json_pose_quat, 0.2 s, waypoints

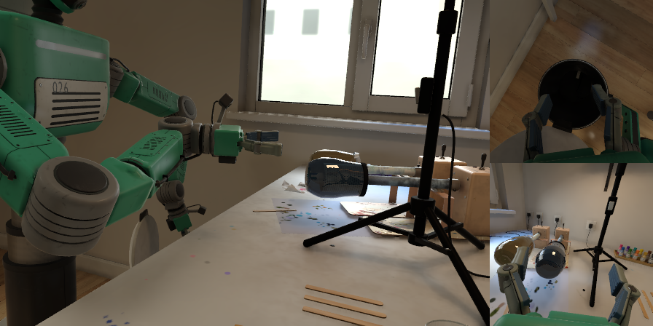R 578 -42 951, 100 10 0, 10 -99 -9, 115. L 277 428 504, 31 17 -94, 48 -88 0, 67. Camera 602 -862 1052, -11 98 -18, 99 12 5
{"right": {"position": [0.578, -0.042, 0.951], "rotation": [0.065, -0.706, -0.005, -0.705], "gripper": 0.115}, "left": {"position": [0.277, 0.428, 0.504], "rotation": [0.044, -0.954, -0.242, -0.174], "gripper": 0.067}}

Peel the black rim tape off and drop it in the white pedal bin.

{"right": {"position": [0.579, -0.043, 0.951], "rotation": [0.068, -0.706, -0.004, -0.705]}, "left": {"position": [0.307, 0.430, 0.600], "rotation": [0.044, -0.954, -0.218, -0.202], "gripper": 0.074}}
